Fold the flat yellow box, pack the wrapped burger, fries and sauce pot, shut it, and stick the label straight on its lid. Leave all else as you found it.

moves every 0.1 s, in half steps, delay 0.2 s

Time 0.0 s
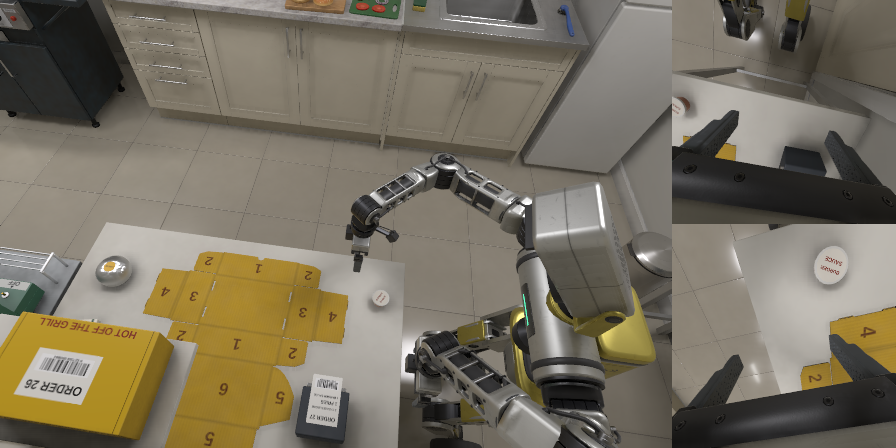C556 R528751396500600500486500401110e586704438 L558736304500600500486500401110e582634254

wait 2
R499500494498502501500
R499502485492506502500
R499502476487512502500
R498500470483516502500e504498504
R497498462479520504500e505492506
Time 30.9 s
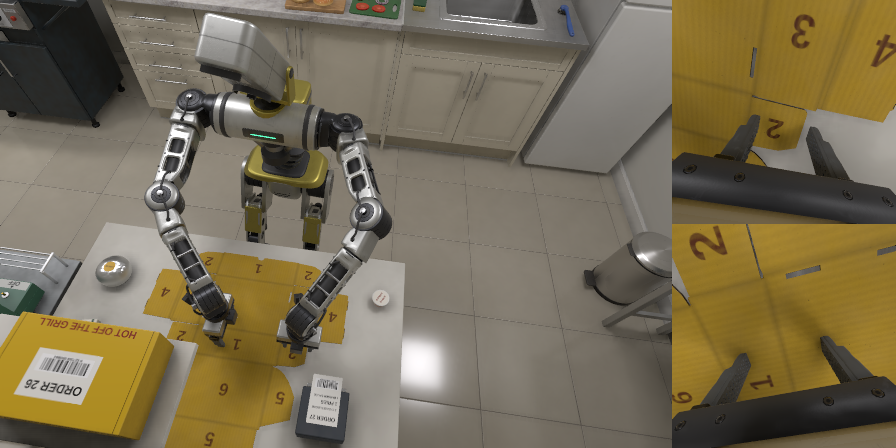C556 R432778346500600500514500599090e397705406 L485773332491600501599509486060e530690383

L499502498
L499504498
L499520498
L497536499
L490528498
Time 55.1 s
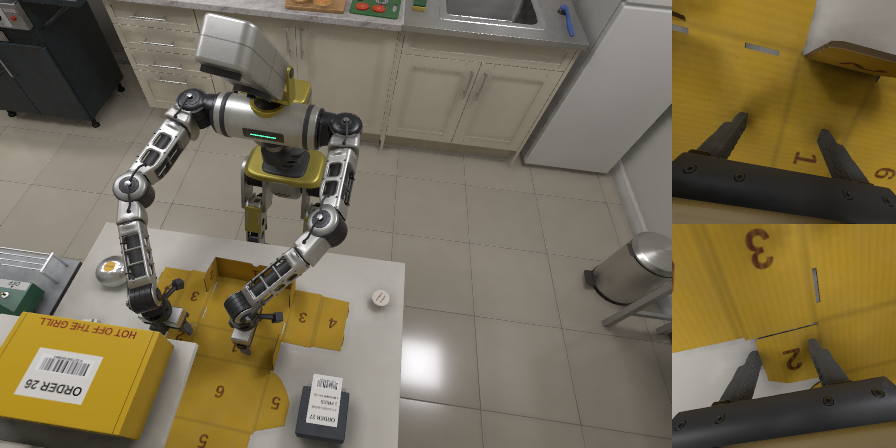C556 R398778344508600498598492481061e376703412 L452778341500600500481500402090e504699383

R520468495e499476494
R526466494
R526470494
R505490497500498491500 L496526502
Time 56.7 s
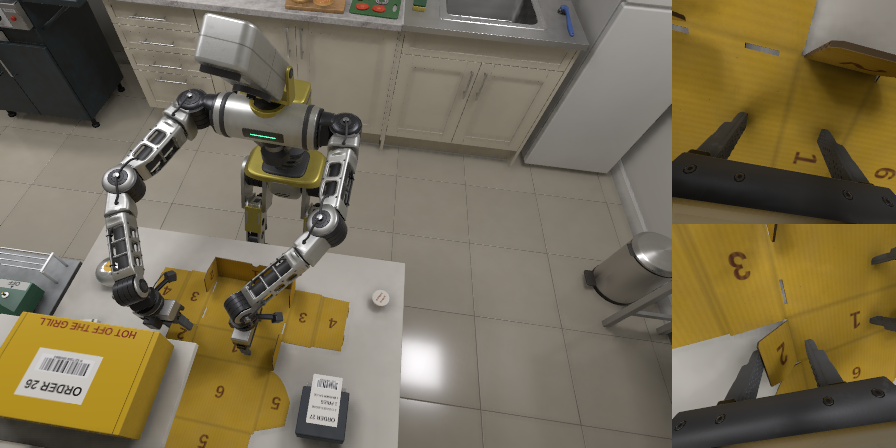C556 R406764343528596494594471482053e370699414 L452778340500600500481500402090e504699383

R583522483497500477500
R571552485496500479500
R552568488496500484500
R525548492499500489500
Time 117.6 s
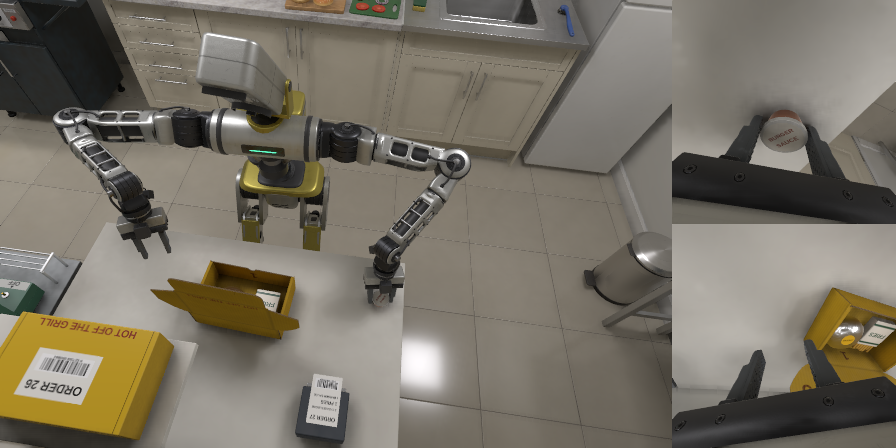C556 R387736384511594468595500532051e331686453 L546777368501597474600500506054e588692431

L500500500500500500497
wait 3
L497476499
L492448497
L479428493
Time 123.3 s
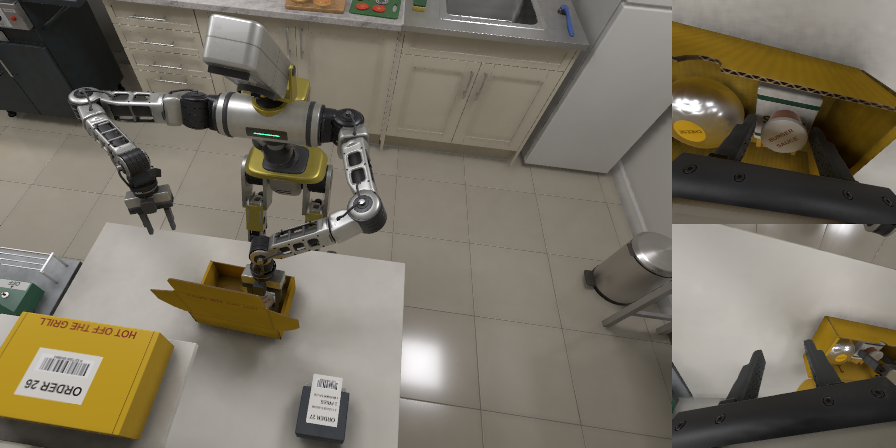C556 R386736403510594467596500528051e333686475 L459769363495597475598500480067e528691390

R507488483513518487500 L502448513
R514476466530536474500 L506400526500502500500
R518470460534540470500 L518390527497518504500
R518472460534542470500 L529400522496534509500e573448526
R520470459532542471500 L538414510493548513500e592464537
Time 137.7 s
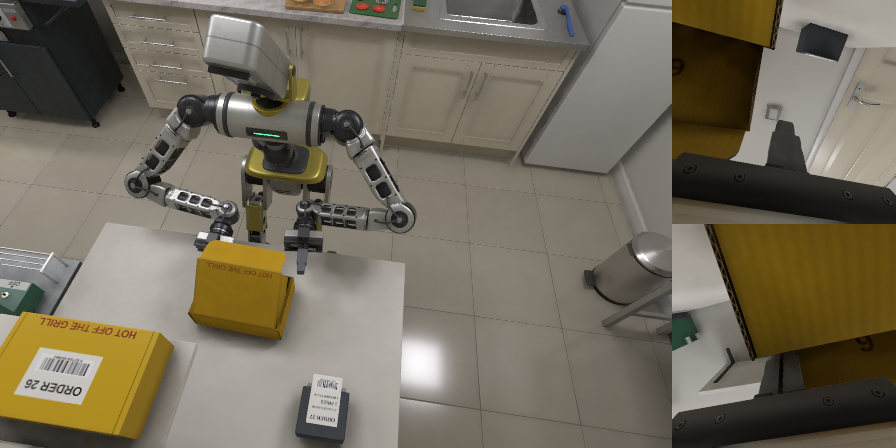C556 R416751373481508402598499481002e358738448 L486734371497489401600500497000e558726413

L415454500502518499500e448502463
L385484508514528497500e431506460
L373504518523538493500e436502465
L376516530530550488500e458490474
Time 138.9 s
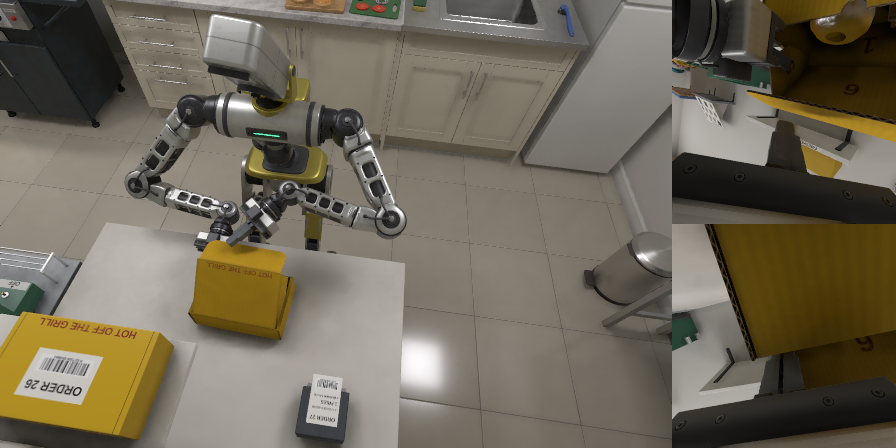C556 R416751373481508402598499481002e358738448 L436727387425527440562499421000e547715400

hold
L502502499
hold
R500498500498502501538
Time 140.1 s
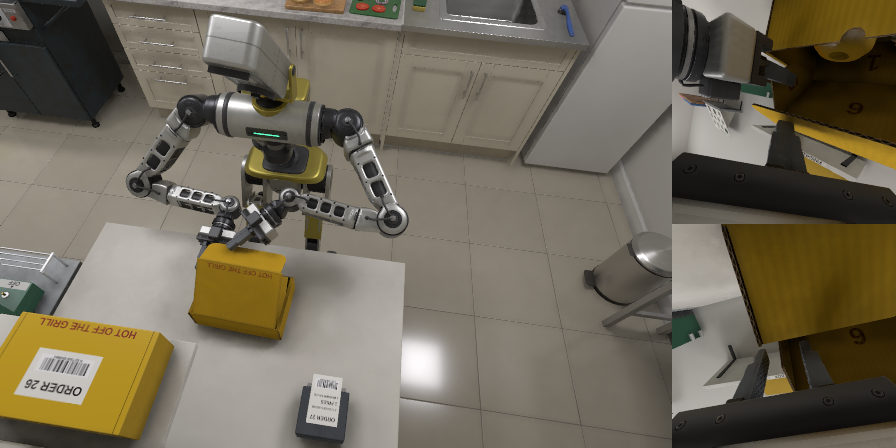C556 R418750381481507402598500481040e358740452 L435732387423529444559500419000e548716401

R398504475511478499500
R406506446521492498500
R433506424534514497500
R459504418545524496500
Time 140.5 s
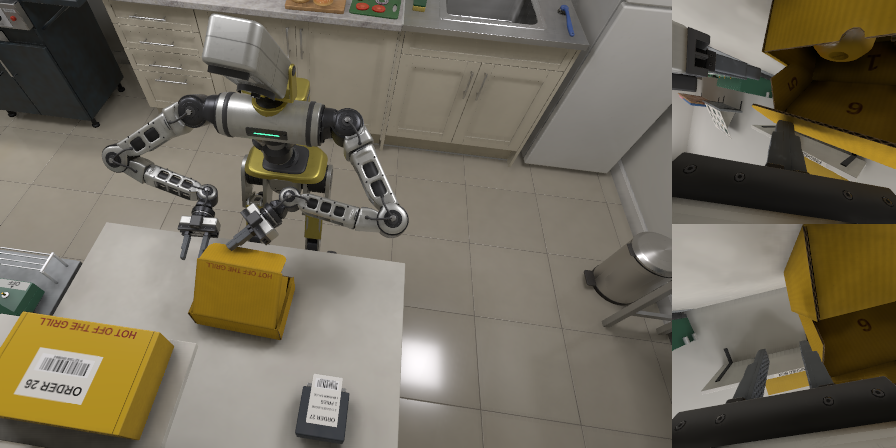C556 R402750386496510401600500496040e341721465 L436732387423529443559500419000e548716401

R479502435552518497500e508478440
R490502458555510493500e508470445
R494502470556506492500e508468449
R497500477560502490500e513472449
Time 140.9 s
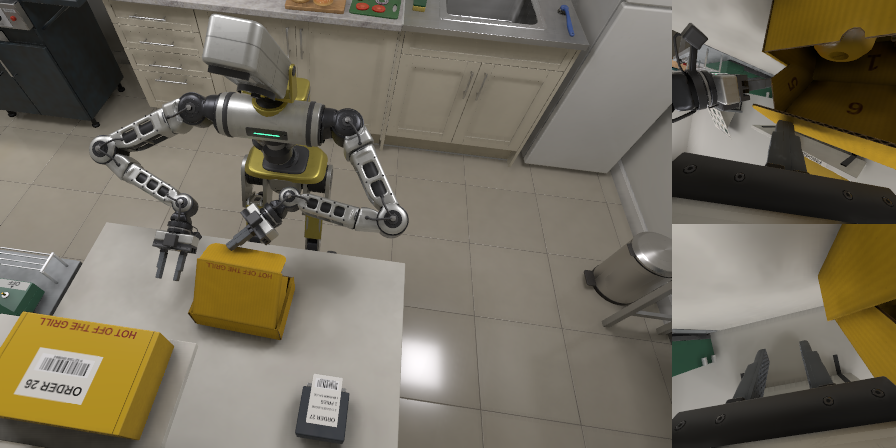C556 R391751370486541410599500484040e339714458 L436732387423529443559500419000e548716401

R502496481563498487507e518482451
R508496480562486480500e520484454
R516492479556474470512
R527486478539458458500
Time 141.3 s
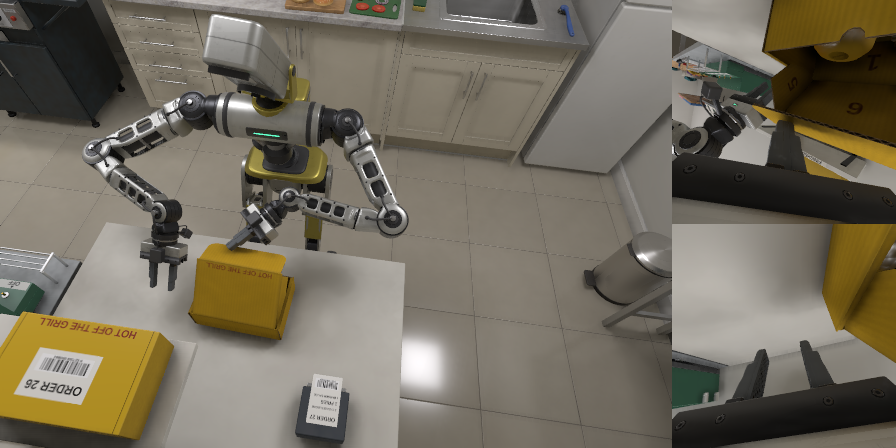C556 R390750364489576436598499482047e342708447 L435732387423529443559500419000e548716401

R533484477517448449513
R532484480497446445500
R532484484488446444512
R531484487481448444500
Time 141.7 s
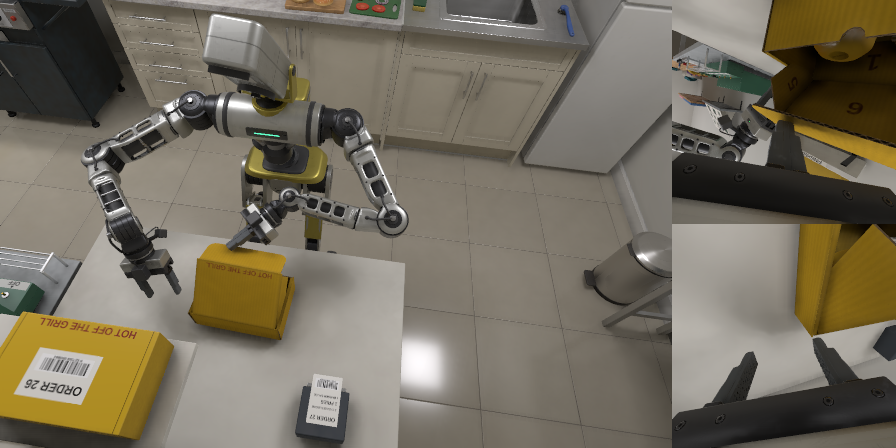C556 R395747358529589464596472508072e345706441 L436732387423529443559500419000e548716401

R534484488479450444513
R537486488479450444500
R544488489480450445503
R559498493484462459500
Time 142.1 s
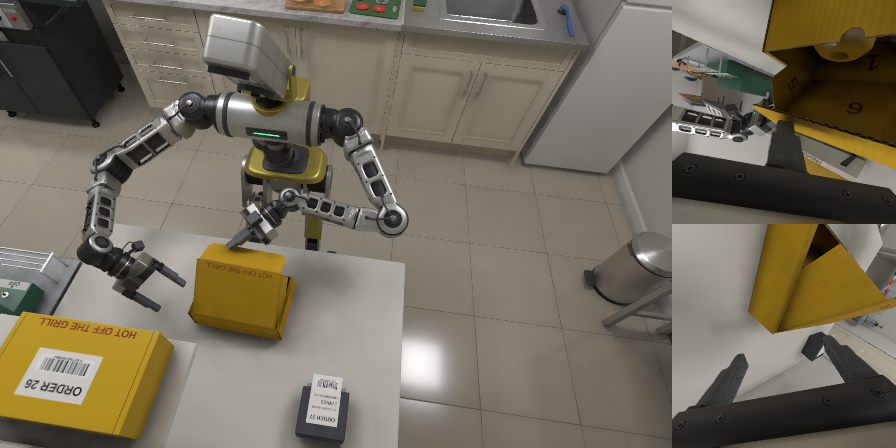C556 R401744355570566473570443543097e348714439 L436732387423529443559500419000e548716401

R575514494488478477500
R582524495495492489500
R582526495
R555518497500500500500
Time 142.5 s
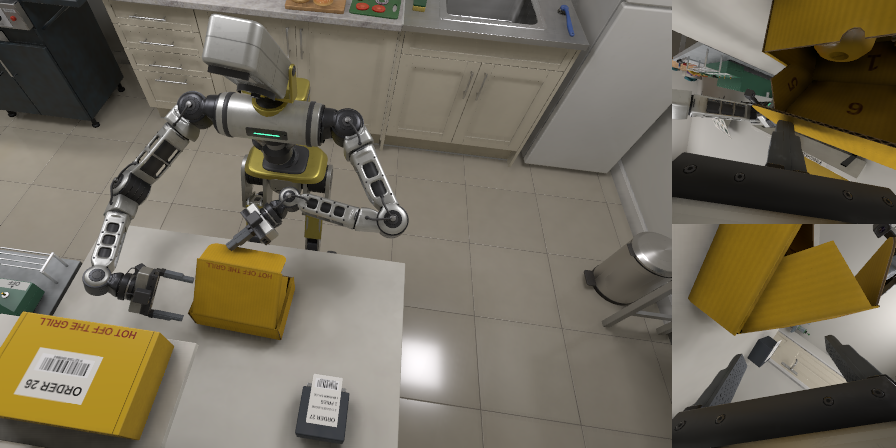C556 R415743353594533494528433569100e362722428 L435732387423529443559500419000e548716401

R520508499
hold
hold
hold
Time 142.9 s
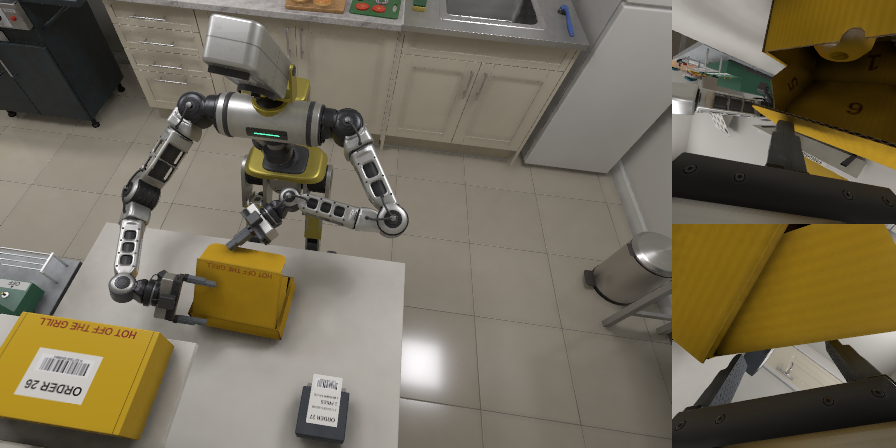C556 R427747352595531494526433570100e367726427 L436732387423529443559500419000e548716401

hold
R500500500
R500502500
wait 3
R501510502 L501518506
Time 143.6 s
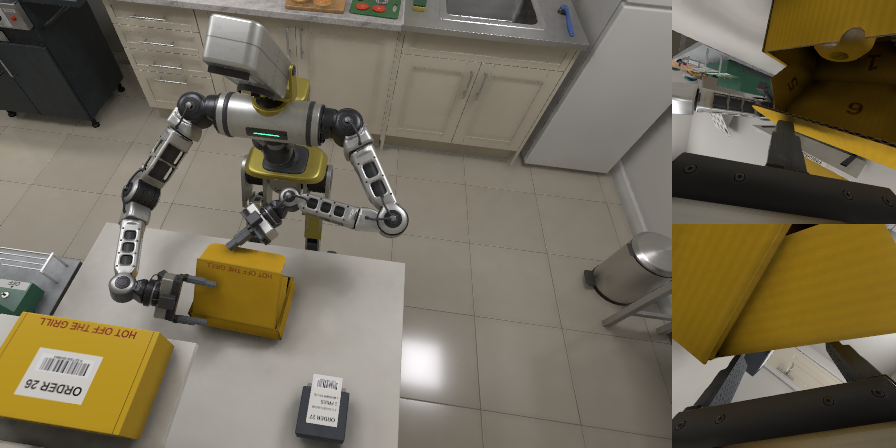C556 R427747352595531494526433570100e367726427 L436732387423529443559500419000e548716401

R500520504 L501534511
R501518506 L501542506499500503500
R502512508 L499540498496500504500
R502506508 L499536489495500507500
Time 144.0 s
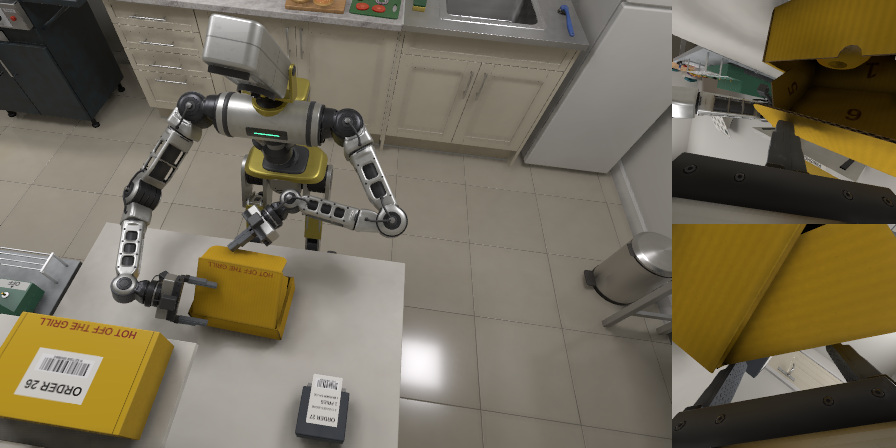C556 R427750353595531494526433569100e368727427 L436737388423529443559500419000e548719402

R501504506 L498532483493500508500
R499506503 L497528477496500506500e504516512
R499510503e497496499 L497524477499500503500e500508504
R499518503 L498528487e497512508
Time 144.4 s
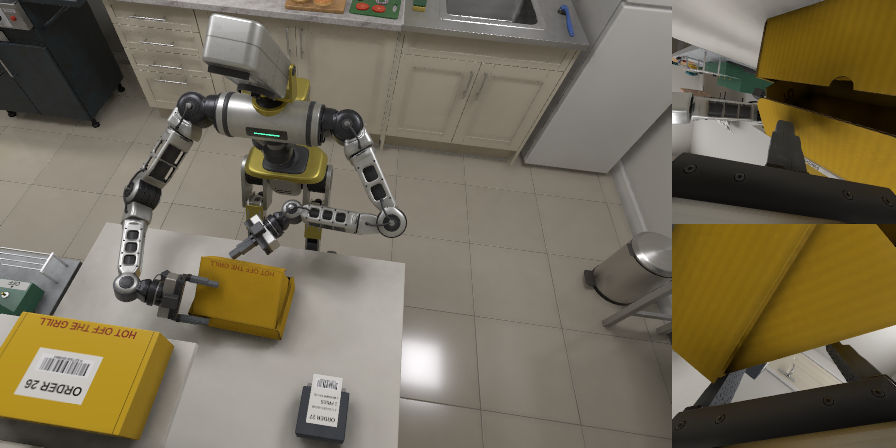C556 R427751354595531494526433570101e367728429 L435744386421522443559500419000e550726407

R501524502 L502534499500498500500e497518513
R501528502 L503536505e497520513
R501526502 L503532505
L501518502
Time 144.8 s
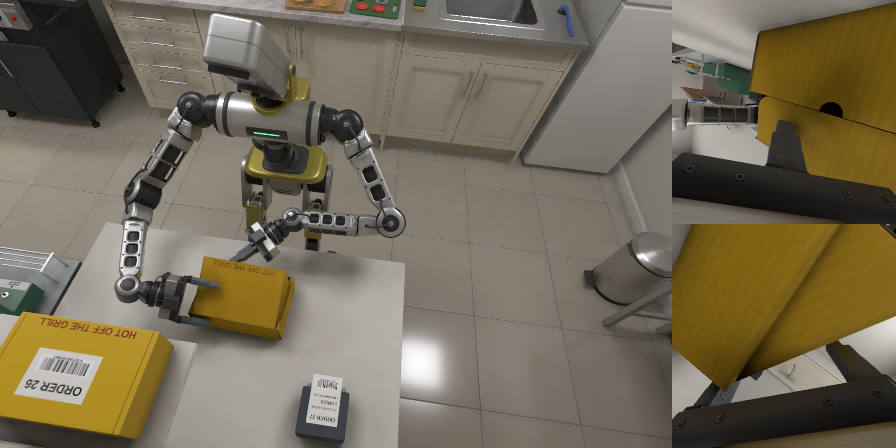C556 R427754354595531494526434570100e367728429 L435750385421521443559500419000e550729410

R502508504
L501502497
hold
hold
R501512502 L501504497
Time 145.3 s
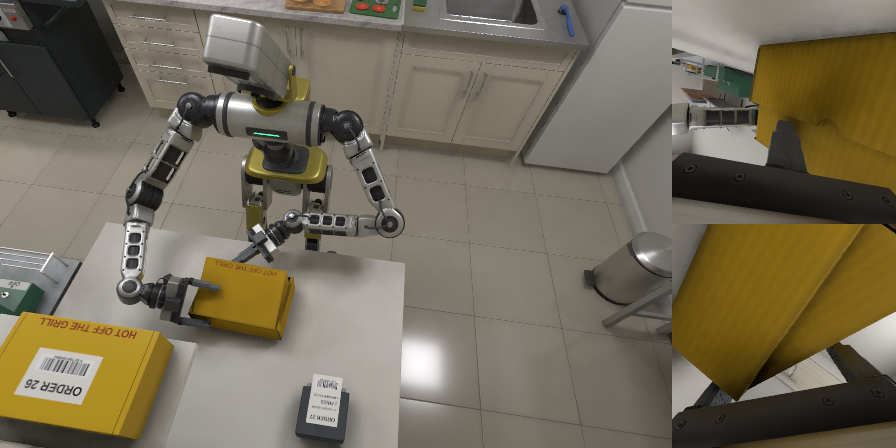C556 R427756354595531493527434570101e368729429 L435753386421520443559500419000e550732411

R501520502501498502500 L501506502
R502520504492498506500 L502500508
R501520506482500509500 L506492517
R502516508476500510500 L527482540
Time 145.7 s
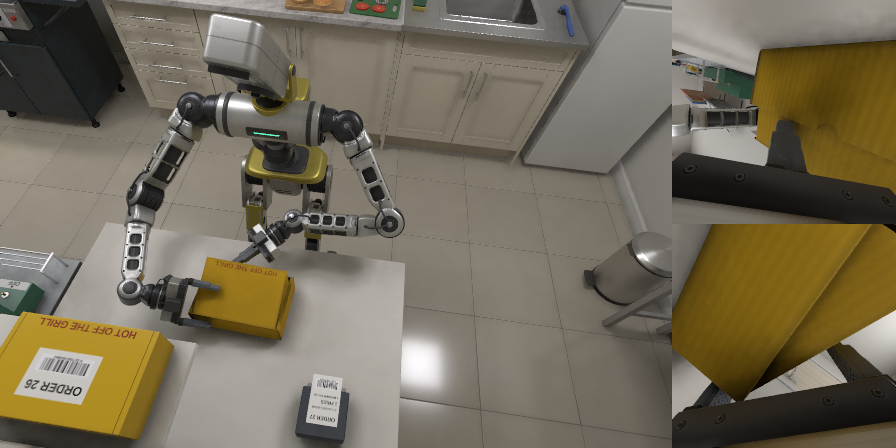C556 R427757354595531494526435571101e369730428 L435754386421521442559500419000e550732412

R502512508474500511500 L544472556
R501514506477500512500 L532480538e529490514
R501518506482500509500 L510494511
R499514503489500505500
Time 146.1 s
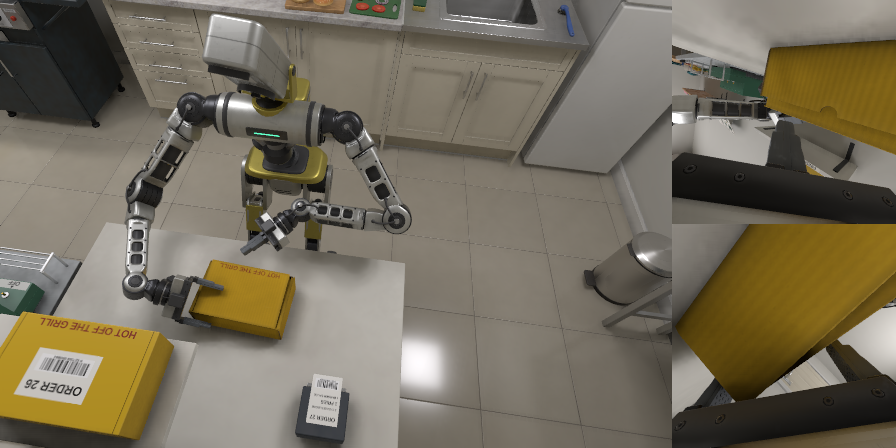C556 R427760355592536487531450581100e366732432 L442750395421521442559500419000e555732415

R499506503495498503500
hold
L498500501
R498498501 L507500501497500499500
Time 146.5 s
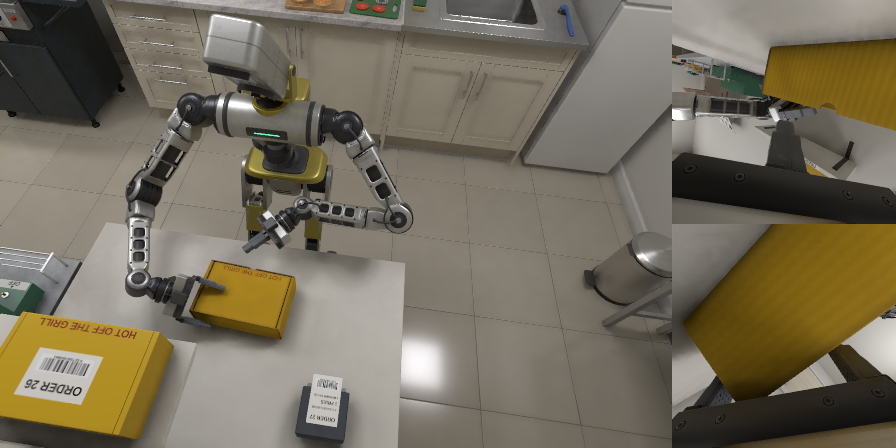C556 R428761355592537485532456584100e365733434 L442750395421521442559500419000e557731415

R489458492497498504500 L549500491480504492500
R482416482496496509500 L594498482464508482500
R491420491487488527500e475442477 L615498481458510478500e602424566
R502450508479482544500 L616498482455510478500e587424573
R507468514478480549500 L613498480456508479500e571430576
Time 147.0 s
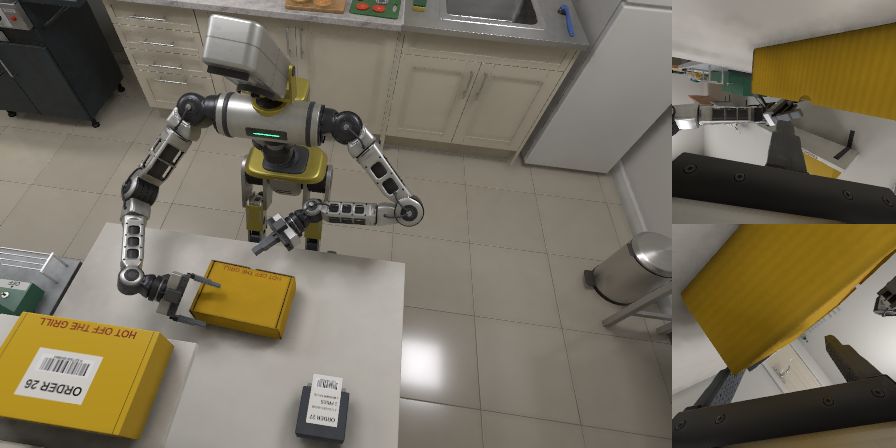C556 R425752354591540486532458585100e363729433 L453750393421518442556484419000e567725421

R511474517478478549466 L609498477456508479510e554432569
R511476517476478550500 L605496464457506477506
R507478514477478547460 L598492445456502475500
R504486509486486531466 L581488424459498471500
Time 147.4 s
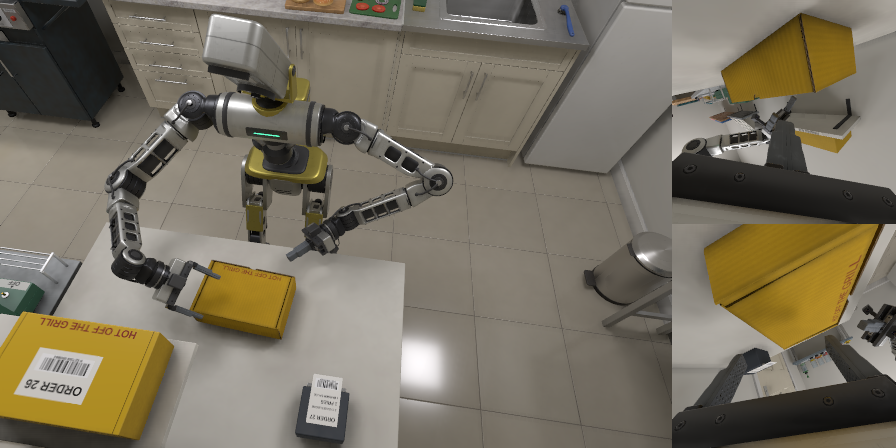C556 R426744356576564489530480593100e359716428 L475749389419512442547454425000e584709437

R502494504495496512460 L563484406462492472511
R500500500500498500467 L549480393464488473500
L541480388467486474508
R502500499500500500500 L540480387470486475500
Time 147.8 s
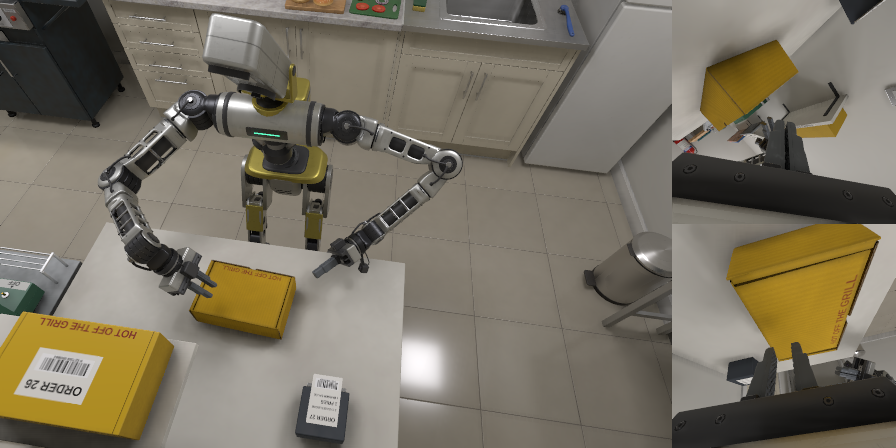C556 R428740359556582488521501598019e359710425 L497747372422509438533421448010e587701442

L540480387470486475506
L540478387469486473500
L538478387469486473506
L538480387470484475500
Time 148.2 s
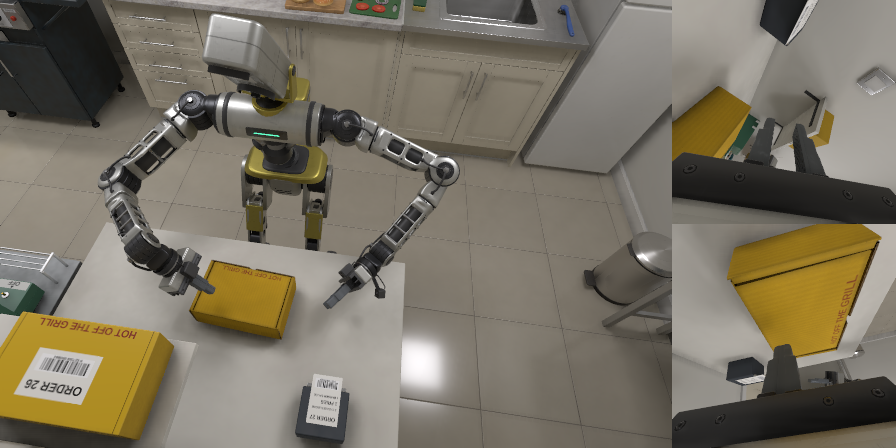C556 R428740358556582488520501598000e359710425 L505742347431507428520406472024e584704435

L538480392471486477500
L524488432481492485500
L507496479493496495500
hold
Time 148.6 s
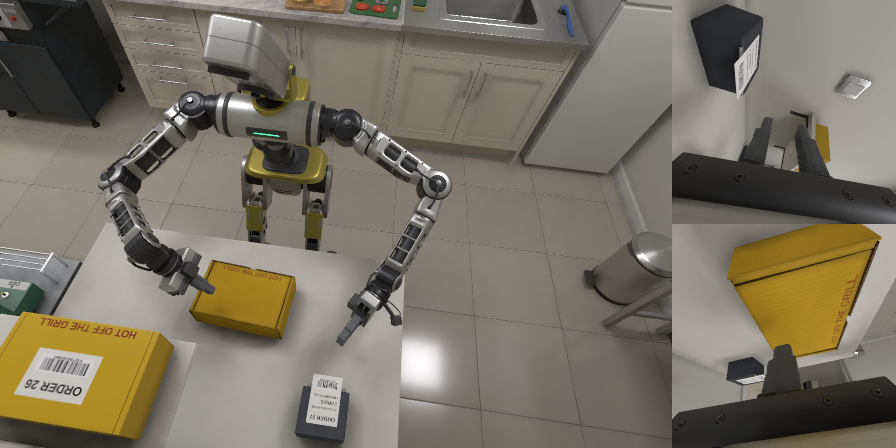C556 R428740358556582488520500598000e359710425 L514738322439501421502400497030e578708424

L498502501
L499506498
L495530494
L492560488
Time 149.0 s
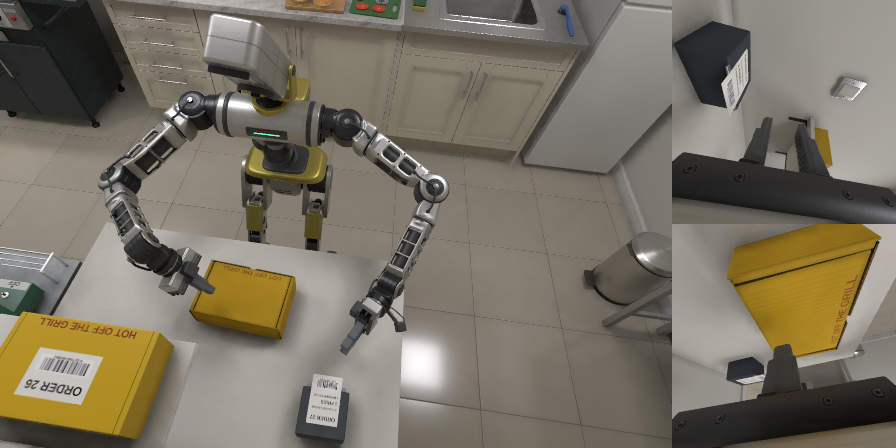C556 R428740358556582488520500598000e359710425 L515737319441500420500400500030e576709423

L490574485
L489574483
L486566480
L484556477
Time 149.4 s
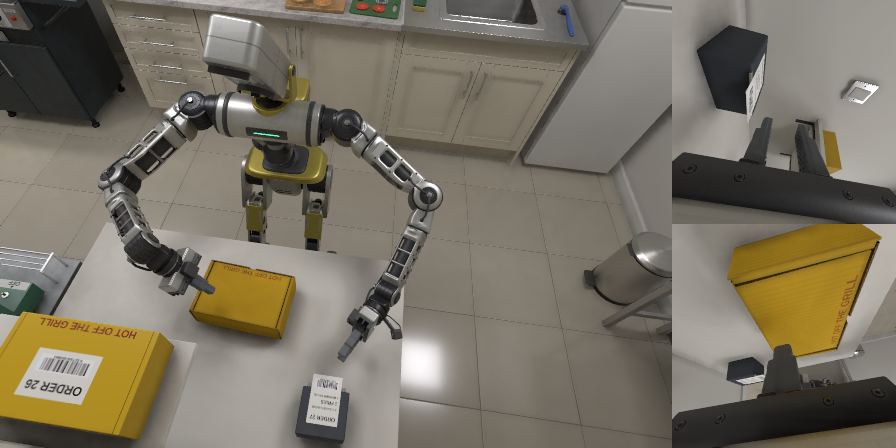C556 R428740358556582488520500598000e359710425 L513748316441500420500400500030e572714419

L480534470
L475512463
L476498465
L481500476
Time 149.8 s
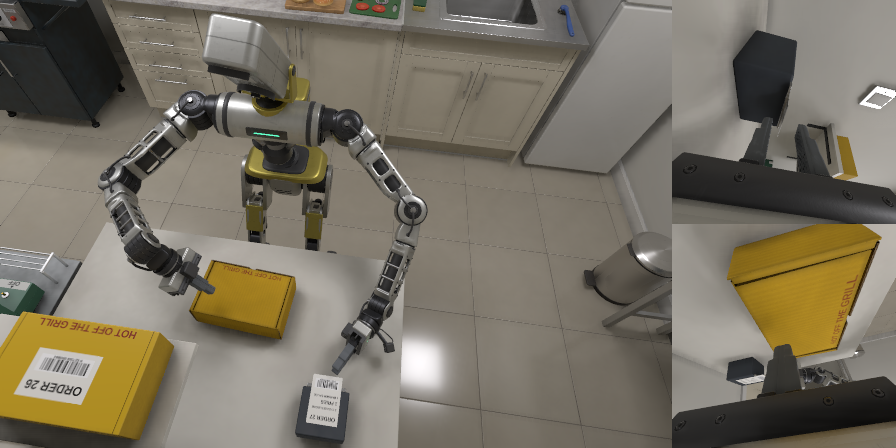C556 R428740358556582488520500598000e359710425 L510760311440500420500400500030e562720412

L491500487
L497500495
hold
L500500500500500500470
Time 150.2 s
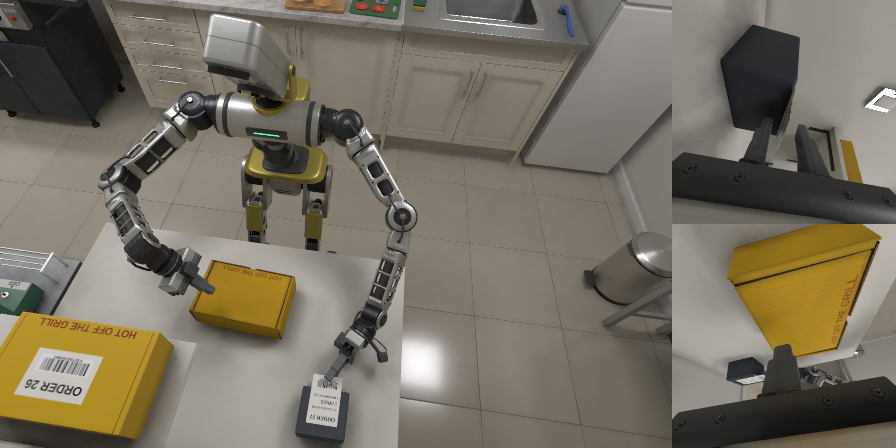C556 R428740358556582488520500598000e359710425 L505760306441500420500400500030e556721408

hold
hold
hold
hold
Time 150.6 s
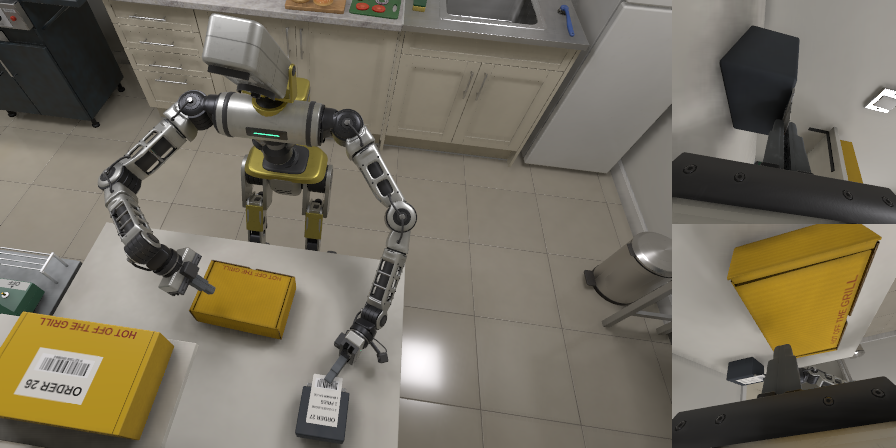C556 R428740358556582488520500598000e359710425 L505760305441500420500400500000e556721408

hold
L501480506
L499458512
L491440513
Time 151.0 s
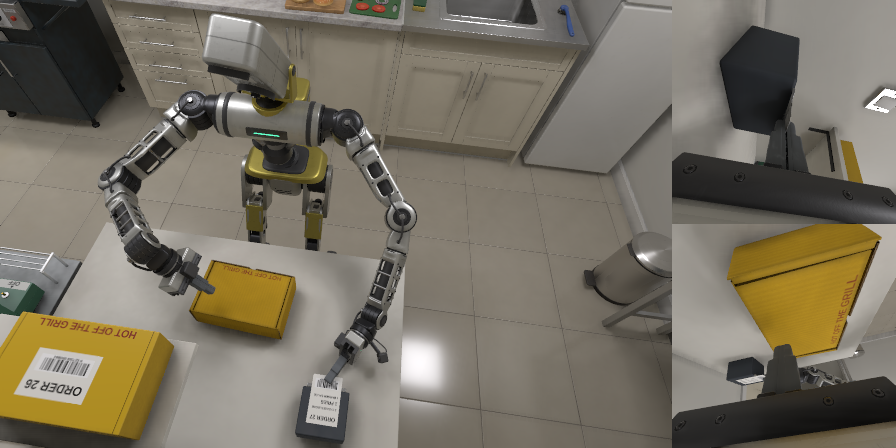C556 R428740358556582488520500598000e359710425 L505760305441500420500400500000e556721408

L478434520
L483452555
L495478598e566496570
L504492621500502500500
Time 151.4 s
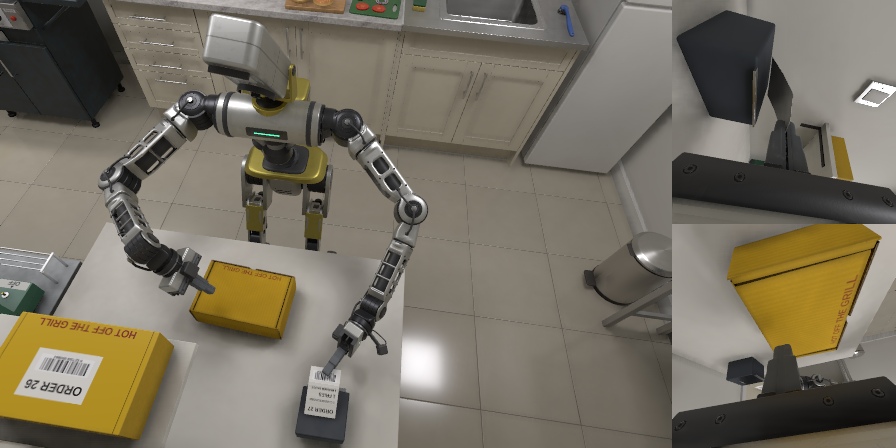C556 R428740358556582488520500598000e359710425 L503748309441500419500400500000e563717412

L503498623
L501500623498502501500
L496500623498504501500
L482500621
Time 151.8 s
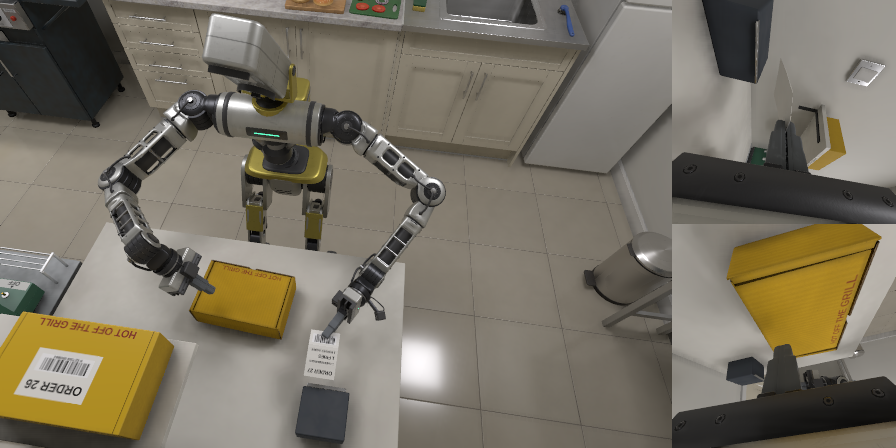C556 R428740358556582488520500598000e359710425 L503745333440500420500400500000e578715428

L461502611500502500500
L431504586500502500500
L402504560e477544476
L385502539500502500500
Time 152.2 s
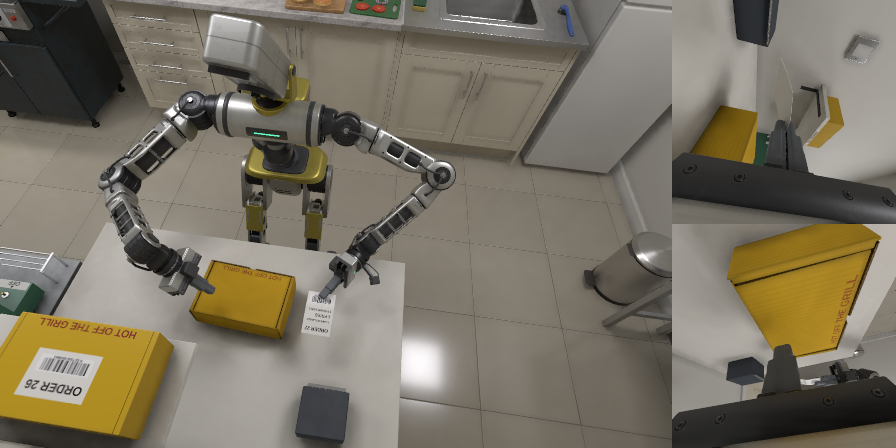C556 R428740358556582488520500598000e359710425 L499745359439500421500400500000e585710439

L380500524500504500500
L379502518
L378502516e414570444
L378502516499502498500e405562444
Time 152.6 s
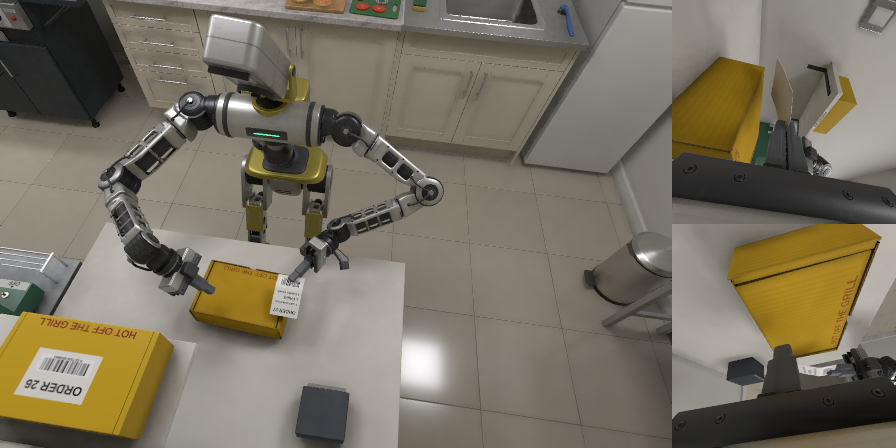C556 R428740358556582488520500598000e359710425 L475745369437500422500400500000e576723432

L387500516e406552455
L431500510
L478500504
hold
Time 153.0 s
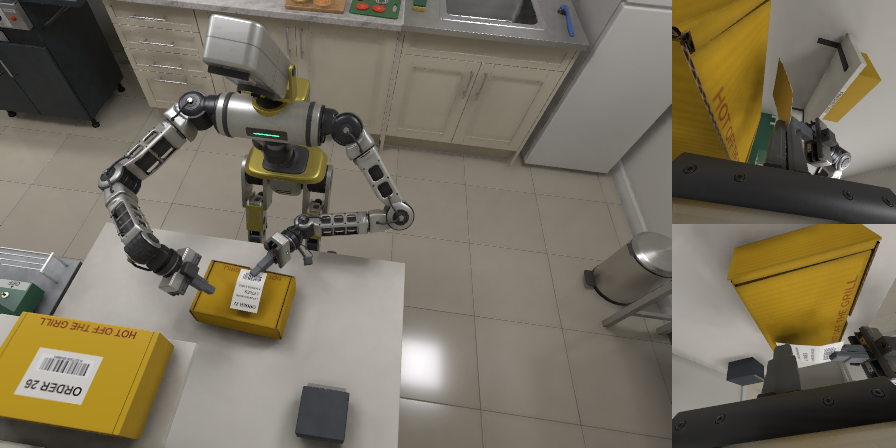C556 R428740358556582488520500598000e359710425 L449745373437500423500400500000e555738421

hold
hold
hold
R530520494 L502518499500502500500
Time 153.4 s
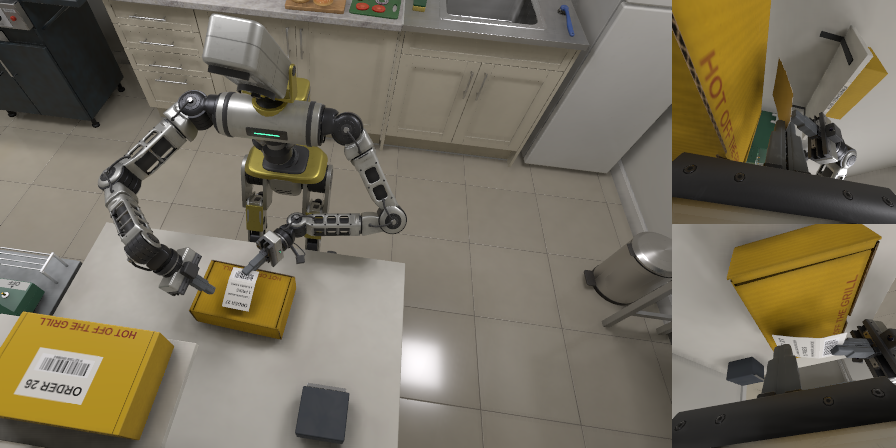C556 R428740358556582488520500598000e359710425 L446745374436500423500400500000e553739420

R561538488 L500534500500504500500
R567544487 L500536500
R555542489 L500528500
R533540495 L500514500
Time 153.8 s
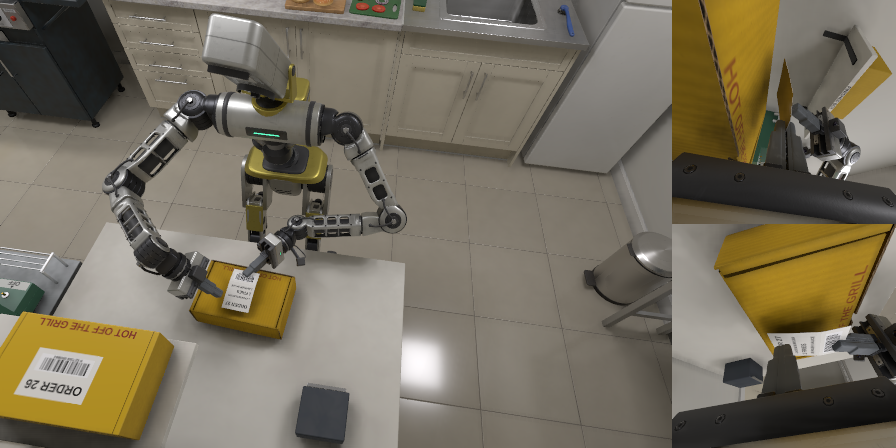C556 R435745357556582488520500598000e364712422 L446749374435500424500400500000e553740421

R513534498 L500504500
R502530499
R500528500
R500518500
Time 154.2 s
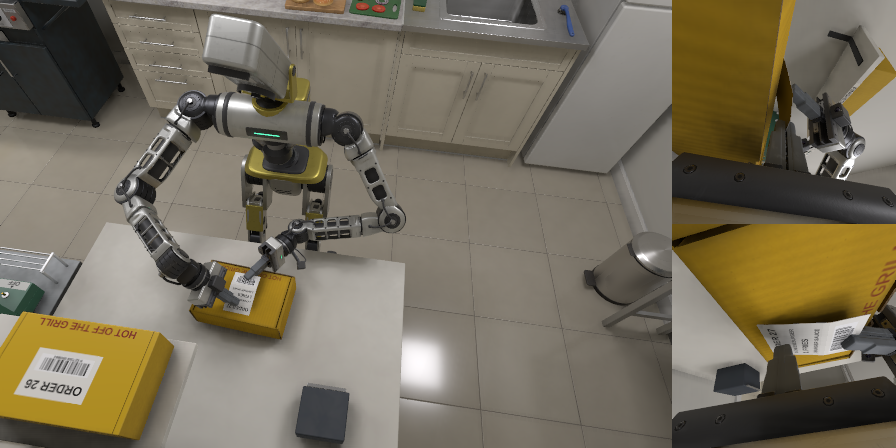C556 R443753355556582488520500598000e369716420 L446753374435500424500400500000e553741423

hold
hold
L500500500500500500514
hold
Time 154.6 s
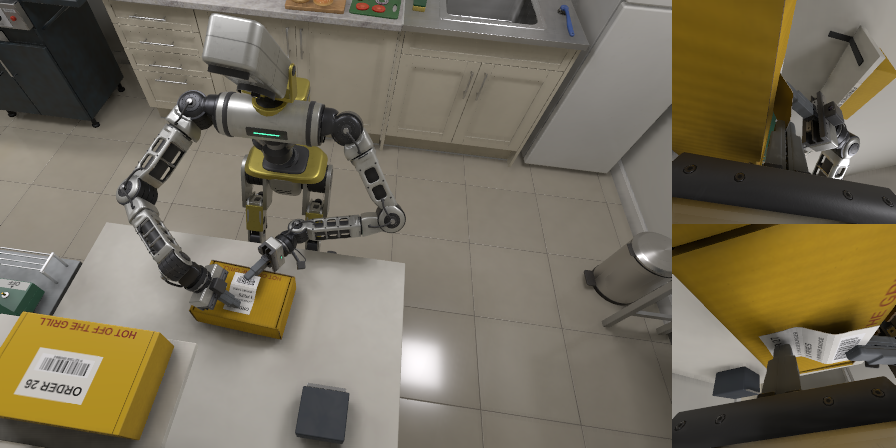C556 R443756355556582488520501598000e370717420 L446753374435500424500400500000e553741423

L500500500
hold
L508502507
L522500522
